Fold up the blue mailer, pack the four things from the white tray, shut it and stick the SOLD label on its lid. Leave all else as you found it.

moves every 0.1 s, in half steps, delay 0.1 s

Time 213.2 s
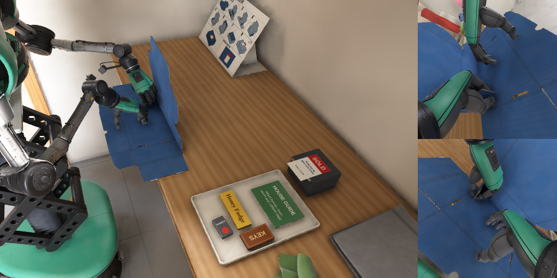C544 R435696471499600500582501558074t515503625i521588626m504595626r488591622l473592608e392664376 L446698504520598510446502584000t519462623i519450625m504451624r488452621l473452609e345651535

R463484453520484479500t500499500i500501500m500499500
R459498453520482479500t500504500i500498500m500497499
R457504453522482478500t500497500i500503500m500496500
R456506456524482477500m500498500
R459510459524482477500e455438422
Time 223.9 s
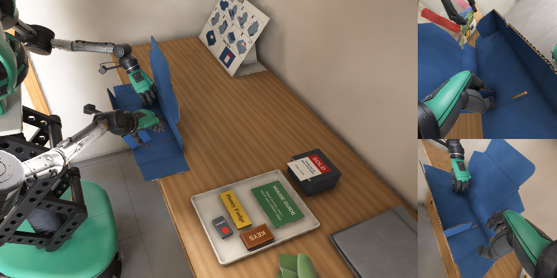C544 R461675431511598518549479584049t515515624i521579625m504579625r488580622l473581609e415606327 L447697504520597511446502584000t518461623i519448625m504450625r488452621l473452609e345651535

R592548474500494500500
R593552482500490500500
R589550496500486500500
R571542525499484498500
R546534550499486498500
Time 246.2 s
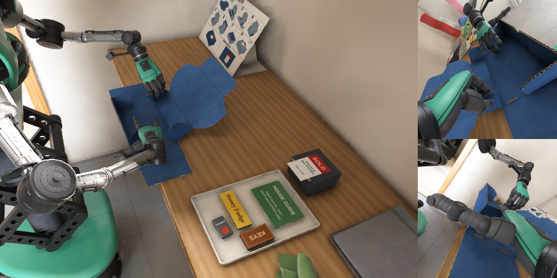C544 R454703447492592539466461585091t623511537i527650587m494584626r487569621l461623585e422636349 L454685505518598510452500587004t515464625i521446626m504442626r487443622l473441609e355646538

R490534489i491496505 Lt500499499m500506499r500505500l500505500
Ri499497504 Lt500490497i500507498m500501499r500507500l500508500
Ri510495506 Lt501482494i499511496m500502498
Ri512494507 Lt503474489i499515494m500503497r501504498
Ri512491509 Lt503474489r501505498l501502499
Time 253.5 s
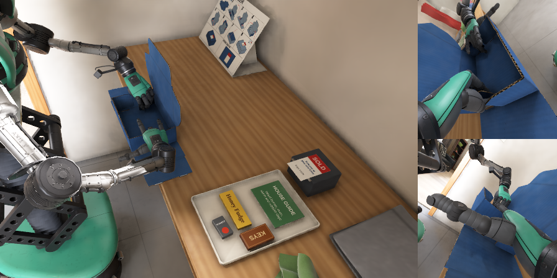C544 R456703447483587546465451580087t623511537i527645595m497581627r488570620l461623585e423639354 L444698499518598512441501581000t513463625i518449626m504450624r487453622l473450609e344650536

L500516506t500502499i499497500m500497500r500497500l500497500
L502510506t501502500i498494501m500497500r500497500l500497500
L502502506t502507500i500487499m500492501r500493499l500492500
Ri500498502l499500500 L502490506t503513500i502482498m500487501r500480501l499484500
Rl498499500 L503468508t503516499i504475497m500483501r500479500l499485501
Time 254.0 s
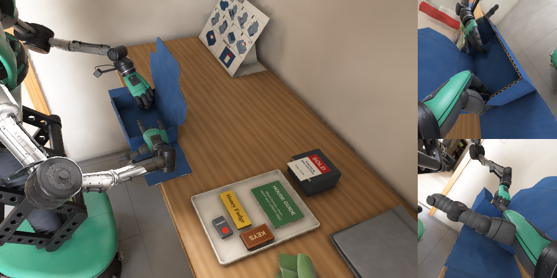C544 R456703447483587546464451580087t623511537i527645595m497582627r488570620l461623585e423639354 L443697499517598512441500581010t513468625i516443626m504443624r487447621l473443609e343650537

Ri499497502l497499500 L503434508t502509500i503485499r500484500
Ri499497502 L494414513501500497500t500503500i502495501l500491500
L476416523504502494500i501502502
Ri500501500l501500501 L454436534505504490500t500499500i501503501
L432462544507506483500
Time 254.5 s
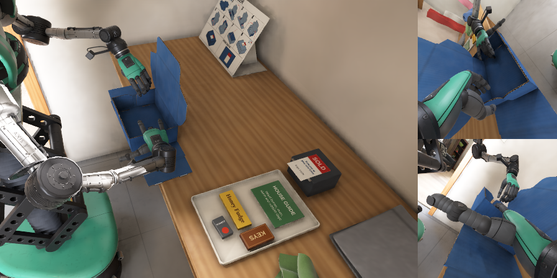C544 R456703447484587546464451580085t623511537i526641598m497582627r488570620l458622585e423639354 L439678503521597514442500582037t515479624i520426625m504428625r487427622l472426609e341645543

L417480549510508478500
L411488550511508477500
L422494543512508479500
L444504527510506484500
L463512515505502490500
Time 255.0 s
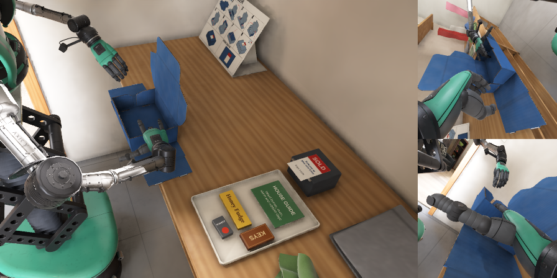C544 R456703447484587546464452580086t623511537i526643598m497582627r488570620l459623586e423639354 L417672515541589521448504585036t515479624i521428625m504428625r487427622l472425609e312621555

L471516514505500490500e502384527
L472516509505500490500e526378527
Re500506506 L470516506503502491500e521408512
L472520503501502491500
L476526504502500493500
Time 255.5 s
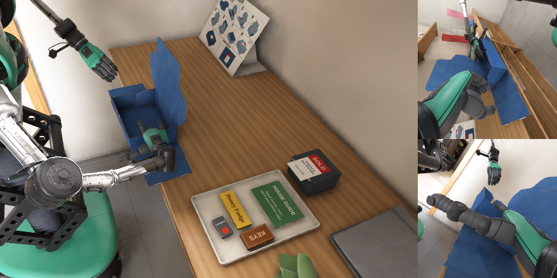C544 R456703447484587546464452580086t623511537i526643598m497582627r488570620l459623586e423639354 L409676518551583525449505586036t515479624i521428625m504428625r487427622l472425609e312592561

L477528501503500495500
L478528499504500492500
L479528501504498492500
L477530501504498492500
L473534501504498492500
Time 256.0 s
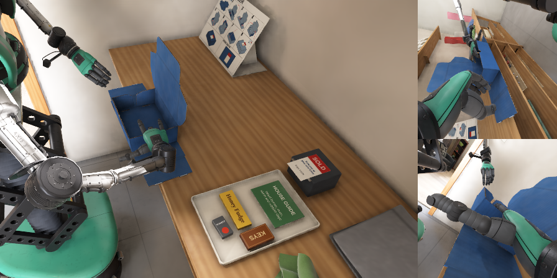C544 R456703447484587546464452580086t623511537i526643598m497582627r488570621l459623586e423639354 L402682518557578527449507586036t515479624i521428625m504428625r487427622l472425609e308593559

L473534501503498491500
L473534501503498489500
L473536501504498488500
L478528499504500492500
L491514499
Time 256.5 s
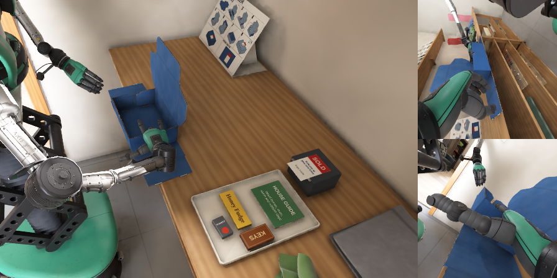C544 R456703447484587546464452580086t623511537i526643598m497582627r488570620l459623586e423639354 L394691518564570531448510585036t515479624i521428625m504428625r487427622l472425609e306596559

L503504501500500500500
hold
hold
L501546504501498491500t500504500i500496500m500496500r500496500l500496500
L497592503502494480500
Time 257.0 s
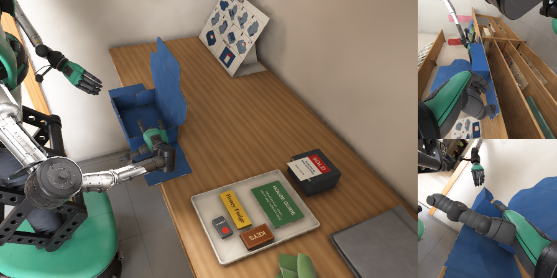C544 R456703447484587546464452580086t623511537i526643598m497582627r488570621l459623586e423639354 L393692518565569532448510585036t515479624i521428625m504428625r487427622l472425609e307597559

L494608502501494477500
L495604504501494478500
L511586509501494483500e539584483
L533564516501496489500
L556536528503498495500
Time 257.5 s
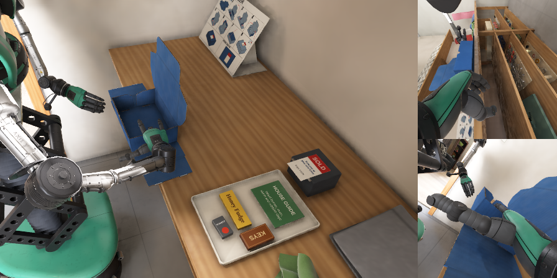C544 R456703447484587546464452580086t623511537i526643598m497582627r488570621l459623586e423639354 L394718520576554535447520582044t515483624i521424625m504424625r487423622l472421609e315621556

L565510531
L557480525
L540456518499500503500
L523436511497500503500
L510428505497500505500
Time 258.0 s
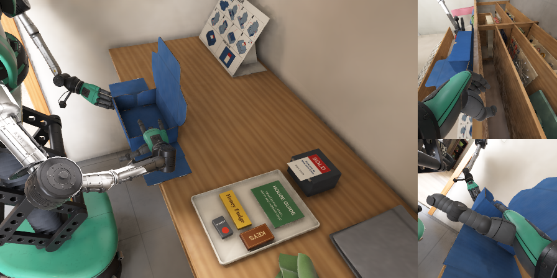C544 R457703447484587546464452580086t623511537i526643598m497582627r488570620l459623586e423639354 L407714526576554536447520582044t515483624i521424625m504424625r487423622l473421609e320623556

L508424499499500504500
L512426492500502506500
L522438478503504509500
L530452465506506511500
L536458456506510513500r500499500
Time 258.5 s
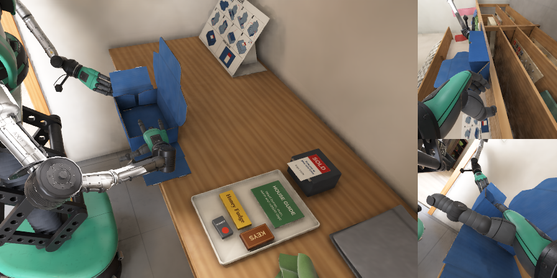C544 R457703447484587546464452580086t623511537i526643598m497582627r488570620l459623586e423639354 L409695523573558536447516583044t515483624i521424625m504424625r487424622l472421609e314610559

L541460457507510515500
L542460463507510515500
L542460469505510515500
L544458475504510513500m500499501
L547456478504508513500e544488511
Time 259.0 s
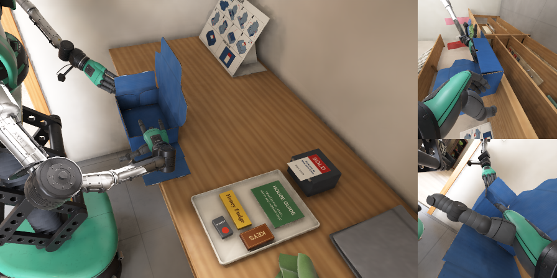C544 R457703447485587546465452580086t623511537i526643598m496582627r488570620l459623586e423639354 L419684512569564533454504589044t515483624i521424625m504425625r488423622l472421609e317608561

L548456480502506512500m500498501
L549454482499502509500
L553466480498500507500
L556478477497500505500m500498500
L555496475498500507500
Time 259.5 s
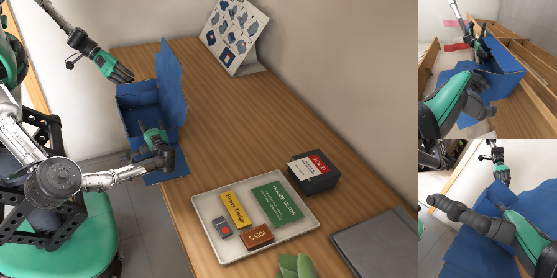C544 R457703447485587546465452580086t623511537i526643598m496582627r488570620l459623586e423639354 L431672506565569531457500590043t515483624i521425625m504424626r488423622l472421609e329606563

L555514475497498509500
L544532481492498515500m500500499
L532546489489500523500i501495501m500501499
L518554498486500528500i501494501m500501500
L511550503487500530500i501493501
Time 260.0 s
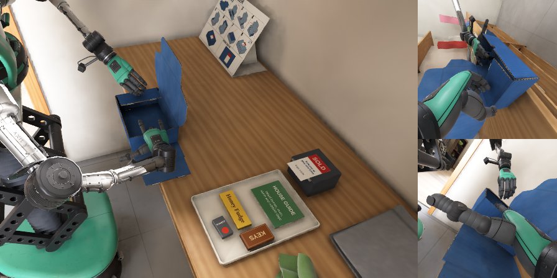C544 R457703447485587546465452580086t623511537i526643598m496582627r488570620l459623586e423639354 L441679501555580526457500590043t515483624i521426625m504423625r488423622l472421609e346608562

L506534504491500524500
hold
hold
Li501501500
L504506501t500499500i501500500m500502500r500501500l500501500
L509520503494502506500t500495500i500505500m500506500r500505500l500505500e524484496
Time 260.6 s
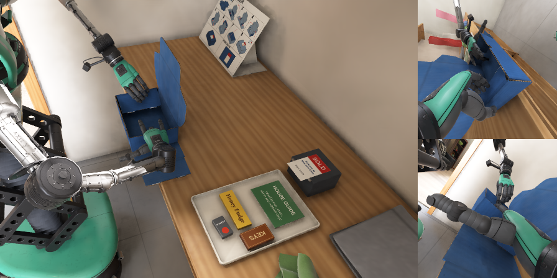C544 R457703447485587546465452580087t623511537i526643598m496582627r488570620l459622586e423639354 L441684501544587521457500590046t515483624i521420626m504424626r488423622l472421609e353604561

L516538505486506515500i500505500e555460488
L521542512487506517500t500496500i500501500m500506500r500505500l500505500e565456480
L521532514492504513500t500496500i500498500m501500500r500505500l500505500e551472481
L518526511493502511500i500497500r500505500l500505500e522506491
L516524510491502509500t500496500m500500499r500505500l500505500e496540499
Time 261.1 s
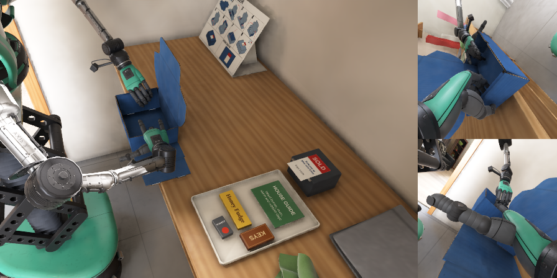C544 R457703447485587546465452580087t623511537i526643598m496582627r488570620l459622586e423639354 L444691502536593511461504592038t515478624i521422626m504428626r488429622l472427609e365597557

L514526510489502512500i500503499m500503499r500499500l500499500e485560499
L516526510489500516500t502481495i500512498m500507498r500499500
L511520509491500511500t503468488i499519496m500511497
L506510504496500506500t504464484i499520496m500512497r500506498
L504506501i499514496m500510497r500504499
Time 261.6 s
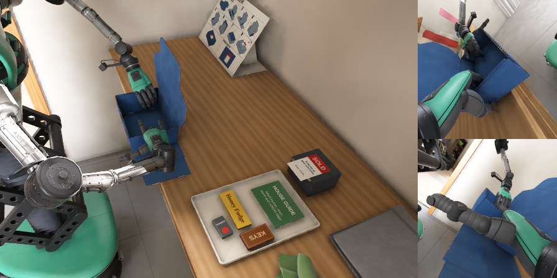C544 R457703447485587546465452580086t623511537i526643598m496582627r488570620l460622586e423639354 L446697504526597503462508592025t516470623i521430624m504431624r488431622l472429609e363608557

L506504498t504467485i500516496m500513497r500505499l500503500
L504504501
Li500515496l500503500
L504502501r501504499
hold
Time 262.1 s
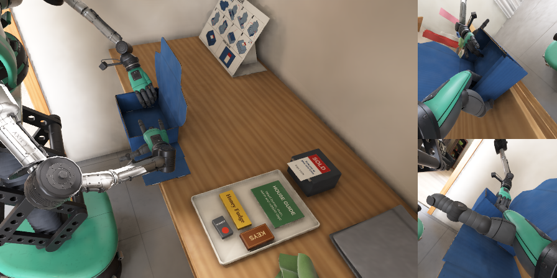C544 R457703447485587546465452580086t623511537i526643598m496582627r488570620l459622586e423639354 L445697505525597502462508592014t516465622i521436623m504436624r487436621l472431609e363609557

L506502498t504468485i500514496m501511497l500504500
L506500498r500502500l500505500
L504500499t504468484m500511497r500502500l500505500
Lt504470484i499511496m500510497r500502500l500504500
L505498496i499513495m500511496l500503500
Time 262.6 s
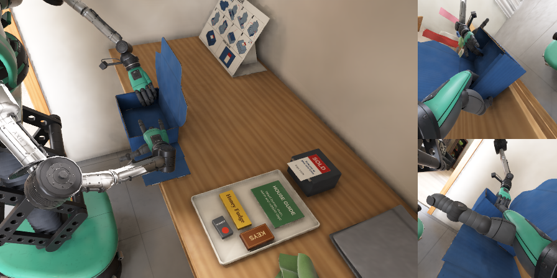C544 R457703447485587546465452580086t623511537i526643598m496582627r488570620l459622586e423639354 L445697506525597502462508592004t516460621i521441623m504441624r488439620l472436609e362609557

L504498499r500502500
Lt504470484r500503499
Ri501501499l501500499 Ll500503499
Ri501501498l501501499
Ri502501498l502501498
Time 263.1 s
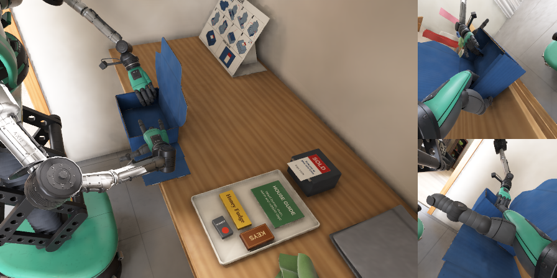C544 R457703447485587546465452580087t623511537i526643597m496582627r488570620l460622585e423639354 L445697506525597502462508592003t515460622i521441623m504441624r488440620l472439609e362609557

Rl501501499 L506498498499500498500t504470485m501510497l501502500
L504498499500498487500t502477490i500508497m501508498r500502500l501501500
Ri500500501l499500501 L504498501500494475500t501483494i500505499m500506499r500501500
L507496502499492466500t501487495i500503499m500506497
L508496504499494465500t500489496i500502500m500506497
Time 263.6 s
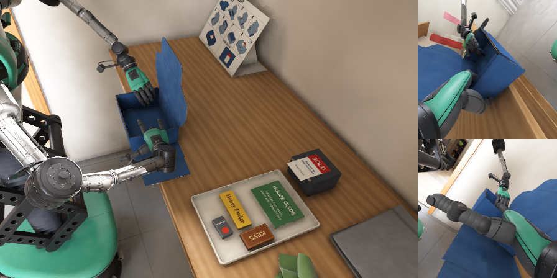C544 R457703447485587546465452580087t623511537i528645595m496582627r488570620l461624584e423639354 L445697506537593503461512591005t515460623i521441623m504440626r488439621l472438609e358610558

Ri499499501l499499500 L508496506501494464500t500491497i499500500
Ri498499501l498503496 L506496506501492464500t499492497i500499500m500505498r500502499
Ri498500499l498503495 L507498508499492466500t499492497l500504499
Ri498500500l499501497 L505502509499494473500t498492497m500504498r500502499l500504499
L504510511500494481500l499504499
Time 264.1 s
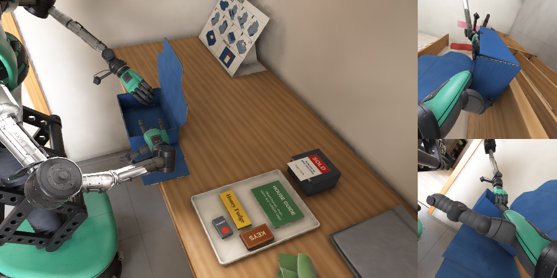C544 R457703447485587546465452580087t623511537i526644596m496583627r488570621l459626580e423639354 L447696507562578505463524590007t516463624i521440623m504441626r488437621l474434610e344622557

Ri501499501l501496505 L503518509t498493498m500503499r500502499l498505499
L501524510l497505499
L501530508t500491497m500504498r500501500l498504499
L503530508
Ri501501500l501500501
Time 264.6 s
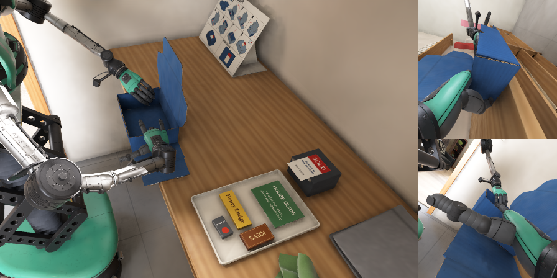C544 R457704446485587546465452580087t623511537i526643597m496583627r487571621l460622585e423639354 L447696507564577506461526589007t515462623i521440623m504439626r488435622l474432610e340627555

Rl502499502 L502518506l498504499
Ri502500500l502498503 L502506506504502492500l498503500
Ri502499501m501488500l501499502 L501502504
Ri502503495l499500500 L503502503l498502500
Rl497501498
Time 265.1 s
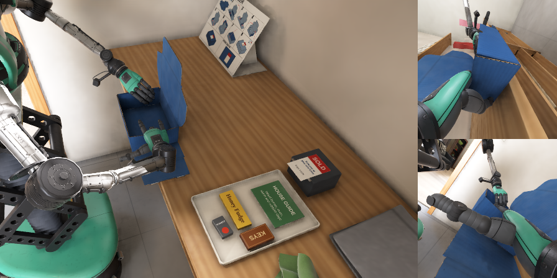C544 R457703447485588546465452580087t623511537i528642599m496584627r488571621l462622587e423639354 L447696508564576507461524589007t516461623i521440624m504438626r488434622l475431610e341625557

Lt500493498
hold
R496530499t497495514i497493508m503500500r500517501l504497503
R496500499488506502500t482484544i493465527m508513498r500526501l512484514
R496462499486510503500t457478565i493462527
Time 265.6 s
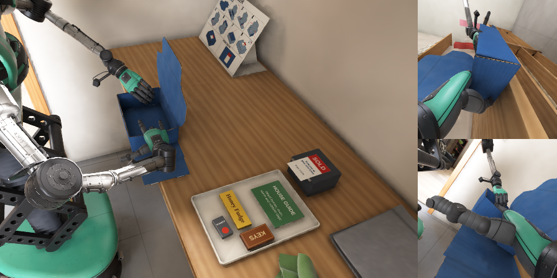C544 R457703446486588545465453581090t622508545i527640601m497586628r487577622l462618591e423638354 L447696508565576507461525589007t516461623i521440624m504438626r488434622l474430610e340626556

R499428504488512502500t428483566m505509498l507489508e510452459
R501410504490514501500t408497546e510444459
R497416505490518501500i500498501e506446462 Ll500501500
R497426511489524499500
R497450518486528503500
